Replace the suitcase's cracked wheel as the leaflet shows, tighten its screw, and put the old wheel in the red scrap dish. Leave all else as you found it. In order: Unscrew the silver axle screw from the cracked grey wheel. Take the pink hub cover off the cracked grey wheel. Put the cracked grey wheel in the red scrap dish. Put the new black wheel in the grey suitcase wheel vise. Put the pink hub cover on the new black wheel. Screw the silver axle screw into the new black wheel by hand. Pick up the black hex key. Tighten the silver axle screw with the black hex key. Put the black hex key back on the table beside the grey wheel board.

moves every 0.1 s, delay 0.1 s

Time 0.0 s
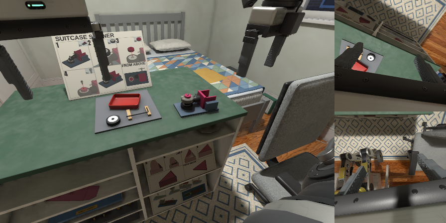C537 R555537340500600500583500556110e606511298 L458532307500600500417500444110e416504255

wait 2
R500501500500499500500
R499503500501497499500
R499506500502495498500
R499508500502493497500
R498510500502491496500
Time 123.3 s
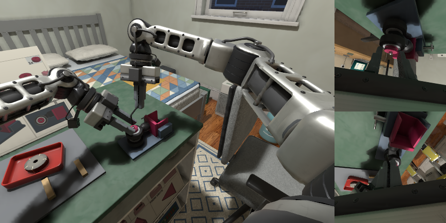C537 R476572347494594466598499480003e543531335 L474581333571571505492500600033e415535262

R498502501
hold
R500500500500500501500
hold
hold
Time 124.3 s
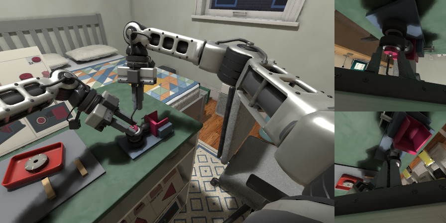C537 R475573348495594466599500486003e542532335 L474581334571570505492500600033e415536262

hold
hold
R500502502 L500510500
R500504502500499500500 L500512500
R500504502 L500514499
R499504502 L500515499
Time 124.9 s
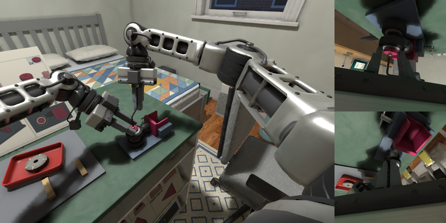C537 R475574348496594466599500487003e542532335 L474581334572569506492500600033e415536262

R499503501 L499516499
R501503501500501500500
R504502501500507500500
R508502501500514499500
R509502499500518499500 L499517499
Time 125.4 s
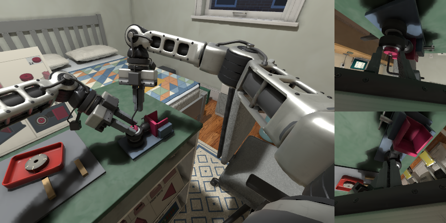C537 R477574348492594467597500476003e545533335 L474581334572569506492500600033e415536262

R508502497500518500500
R508502497500518500500e523498498
R508502498500518500500
R508502497500518499500
R507502495500518499500
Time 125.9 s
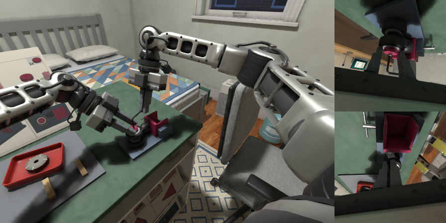C537 R481575346482594471585500448003e558533334 L474582334572569506492499600033e415537262

R507502495500517500500
R507502496500517500500
R506502495499518499500
R504502494499518499500
R505502494500517499500
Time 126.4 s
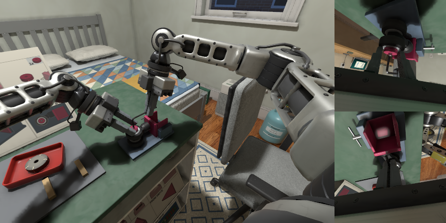C537 R485575343473594478563500422003e568533332 L474582334572569506492500600033e415537262

R505502495500515499500
R502503500500504499500
R498503505500493500500
R497503505500493499500
R498503503500497499500
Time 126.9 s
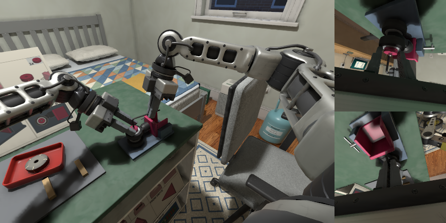C537 R486575342471594481556500417003e569534331 L474582334572569506492500600033e415537262

hold
hold
R499502503501498499500
R498502505501496498500
R496502506501490498500
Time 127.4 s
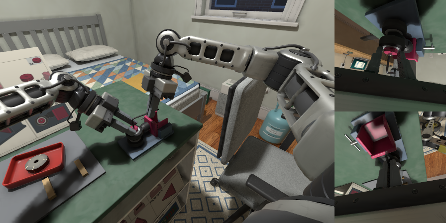C537 R485575342472594480558500419003e568533332 L474582334572569506492499600033e415537262

R493502507500484499500
R493502508500482500500
R493502509500482500500
R492502508501482499500
R491502506501482499500
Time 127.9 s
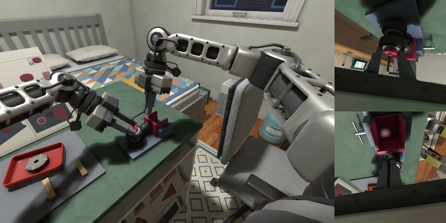C537 R481575346481594472582500443003e559534334 L474582334572569506492500600033e415537262

R491502506500482500500e479496503 Le502503501
R492503507500482500500
R491502506501482500500
R491502504501482500500
R491502504500482500500
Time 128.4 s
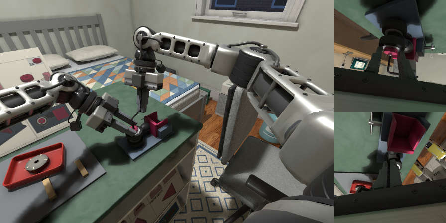C537 R477575348490594468596500471003e547533335 L474582334572569506492500600033e415537262

R492502504500484500500
R497502503501495500500
R503502501501506500500
R504503501500508500500
R502503501
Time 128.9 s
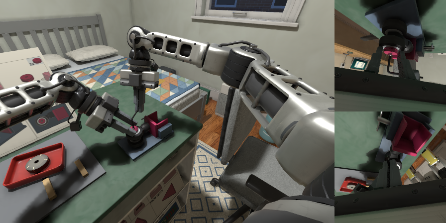C537 R476575348492594467597500477003e545533335 L474582334572569506492500600033e415537262

hold
hold
R501502502501501499500
R502501501501504499500
R505501499501510499500
R507501497501515500500
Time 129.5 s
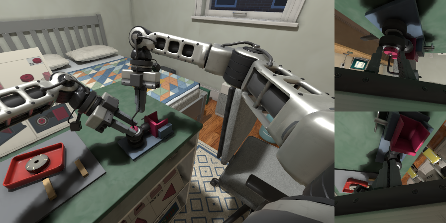C537 R477575348491594468596500472003e548533335 L474582334572569506492500600033e415537262

R508502497500517500500
R508502498499517500500
R507502497499517499500
R507502495500518499500
R507501495500518500500
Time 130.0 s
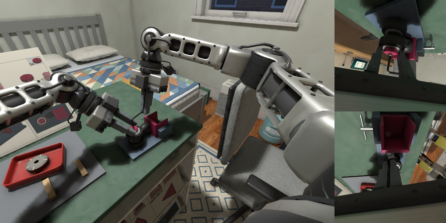C537 R482575346481595473582500442003e559534334 L474582334572569506492500600033e415537262

R507501496499517500500
R506501495499517500500
R505500493499517499500
R506501493499517499500
R506501494499515500500e515496494
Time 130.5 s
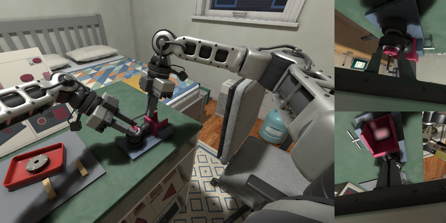C537 R485576342474595481558500419003e568534332 L474582334572569506492500600033e415537262

R502501499499505500500
R499501504499493499500
R498501504499492499500
hold
R500501501500499500500
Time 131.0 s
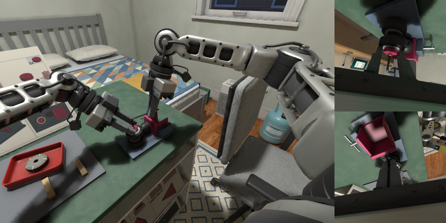C537 R485575342473595481556500417003e568532332 L474581334572569506492500600033e415536262

hold
R500501501500501500500
R502501498499507500500
R503501495499514500500
R504501493500518500500
R504501492500519499500
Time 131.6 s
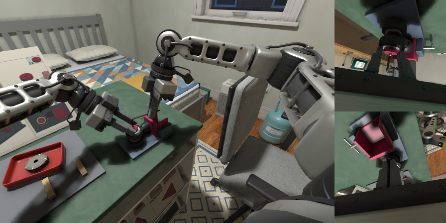C537 R486575340470594487541500409003e572532330 L474581334572569506492500600033e415536262

R503501492499518500500
R503501492499518500500
R502501491499519500500
R501501491499519500500
R501501491499519500500
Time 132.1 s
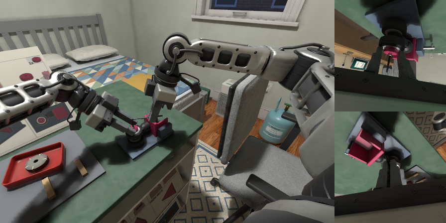C537 R487575335467594497511500401003e577532328 L474581334572569506492500600033e415536262

R500501490499519500500
R499501490498519500500
R499501490498519500500
R498501491499519500500e496493501
R497501491499519500500e493495503
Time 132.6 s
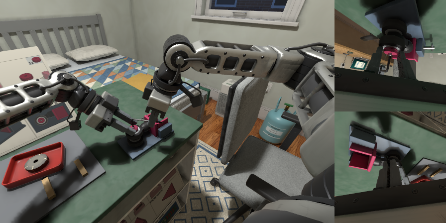C537 R487575331468594508477500403003e576530328 L474581334572569506492500600033e415536262

R496501491499519500500e492497504
R496501491499519500500
R495501491499519500500
R494501491499520500500 L499518499
R494501491499520500500
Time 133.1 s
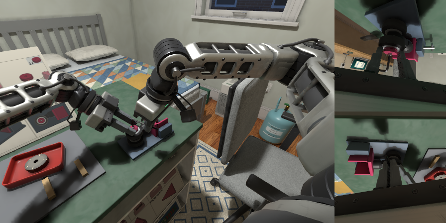C537 R485575326473594519443501418003e570529331 L474581334572569506492500600033e415536262

R493501492499519501500
R492501492499519501500
R492501493499520500500
R491501493499520500500
R490501494499520501500
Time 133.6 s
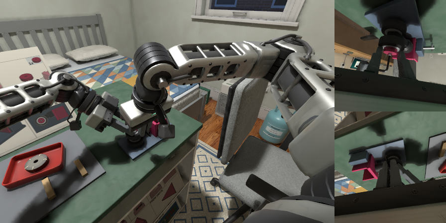C537 R482575322481594527419501442003e559527334 L474581334572569506492500600033e415536262

R490501494499520501500e476493503
R490501495499518501500
R493501497499512501500
hold
R497501499
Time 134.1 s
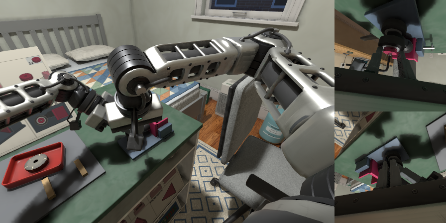C537 R479575321487594530408500462003e551525334 L474581334572569506492500600033e415536262

hold
hold
R499501500499498500500
R501501501499494500500
R502501501499492500500
R503501501500492500500
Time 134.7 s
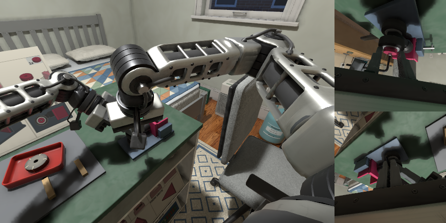C537 R480575321485594529411500455003e554526334 L474581334573569506492500600033e415536262

R503500502500492500500
R502500503499493500500
R502499502499494500500
R502499501500495500500
R501499501500496500500
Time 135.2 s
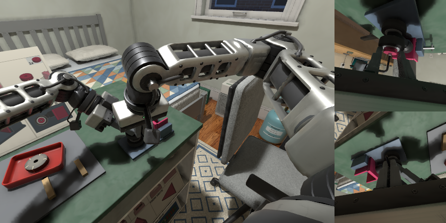C537 R481574322481594527417499445003e558526334 L474581334573569506492500600033e415536262

R500499502
R500498503500499500500
R500498502
R500498501
R500498502
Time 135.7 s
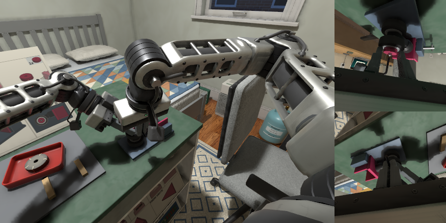C537 R481573322481594527418499443003e559526334 L474581334572569506492499600032e415536262

R499499502
hold
hold
R500501501
R500499501 L499516499
R500490501 L497506499
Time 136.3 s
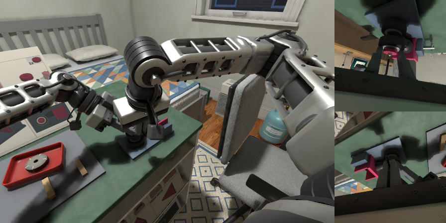C537 R481572322481594527418499443003e559525333 L474581334572569506492500600033e415536262

R500481502499500502500 L494493498
R497481504495501508500 L484477499
R493485506491501515500 L477464499504502502500
R491493508487501519500 L480467498512507503500
R490498509486500521500 L487474498519511504500
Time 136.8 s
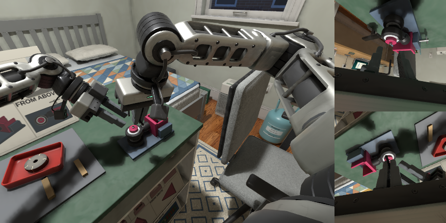C537 R479564324463592515419477446003e568527331 L466569333570571508497492600033e410529259

R491500510486500522500 L493480499522513506500
R491499510486500522500e530515487 L497484499523514507489
R492499509487500520500e525511488 L499487499523514507500
R493499507488500517500 L499487499523514507500
R495499506491500514500 L498488499522514508500
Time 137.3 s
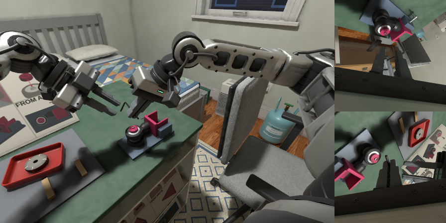C537 R474563328432573494436437457003e583535325 L464560332564574522525453585022e404524253

R497499505493500510500 L499487499522514508500
R498500503 L500488500522515509500
R499500501499500501500 L500489500521514510500
L502491501520513510500
L504495502517511509500
